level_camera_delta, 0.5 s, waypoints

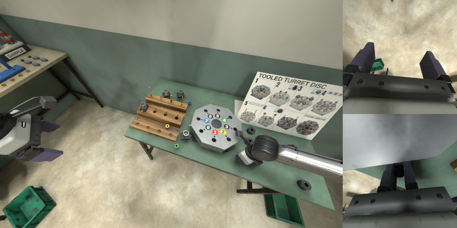R 352 603 140, 0 100 0, 90 0 43, 18. L -359 328 129, 17 98 11, 54 0 -84, 94. Base. Head 0 55. Camera 625, 0 82 57, 100 0 0

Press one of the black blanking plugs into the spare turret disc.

R500483498500500500482 B500500500 E499500
